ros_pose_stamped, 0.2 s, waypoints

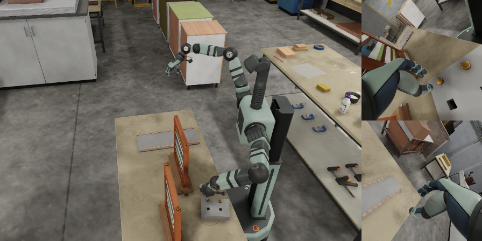R 546 -370 477, 0 0 -100, 94 35 0, 41, tips 12 12 104, 20 66 105, 5 66 105, -8 34 55. L 348 336 79, 0 0 -100, -16 99 0, 28, tips 13 -19 104, 20 -60 105, 5 -60 105, -8 -33 56. Base. Camera 517 1383 1422, -1 -79 -61, -100 0 2
right_pose: {position: {x: 0.5458, y: -0.3702, z: 0.4770}, orientation: {x: 0.570, y: 0.822, z: -0.001, w: 0.000}}
right_gripper: {position: 0.0411}
right_thumb: {thumb_x: 0.0121, thumb_y: 0.0123, thumb_z: 0.1043}
right_index: {index_x: 0.0197, index_y: 0.0659, index_z: 0.1051}
right_middle: {middle_x: 0.0054, middle_y: 0.0661, middle_z: 0.1052}
right_ring: {ring_x: -0.0082, ring_y: 0.0336, ring_z: 0.0554}
left_pose: {position: {x: 0.3478, y: 0.3364, z: 0.0795}, orientation: {x: -0.078, y: 0.997, z: -0.001, w: 0.001}}
left_gripper: {position: 0.0281}
left_thumb: {thumb_x: 0.0127, thumb_y: -0.0189, thumb_z: 0.1044}
left_index: {index_x: 0.0198, index_y: -0.0598, index_z: 0.1052}
left_middle: {middle_x: 0.0055, middle_y: -0.0595, middle_z: 0.1051}
left_ring: {ring_x: -0.0081, ring_y: -0.0334, ring_z: 0.0559}
base: {forward: 0.0000, left: 0.0000, turn_left: 0.000}

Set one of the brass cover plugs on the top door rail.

right_pose: {position: {x: 0.5454, y: -0.3709, z: 0.4769}, orientation: {x: 0.573, y: 0.820, z: -0.002, w: -0.005}}
right_gripper: {position: 0.0416}
right_thumb: {thumb_x: 0.0123, thumb_y: 0.0119, thumb_z: 0.1042}
right_index: {index_x: 0.0196, index_y: 0.0666, index_z: 0.1054}
right_middle: {middle_x: 0.0055, middle_y: 0.0665, middle_z: 0.1052}
right_ring: {ring_x: -0.0082, ring_y: 0.0336, ring_z: 0.0548}
left_pose: {position: {x: 0.3309, y: 0.3437, z: 0.0790}, orientation: {x: -0.104, y: 0.995, z: 0.000, w: 0.001}}
left_gripper: {position: 0.0272}
left_thumb: {thumb_x: 0.0129, thumb_y: -0.0192, thumb_z: 0.1045}
left_index: {index_x: 0.0199, index_y: -0.0600, index_z: 0.1053}
left_middle: {middle_x: 0.0055, middle_y: -0.0600, middle_z: 0.1052}
left_ring: {ring_x: -0.0081, ring_y: -0.0339, ring_z: 0.0557}
base: {forward: 0.0003, left: 0.0005, turn_left: -0.001}
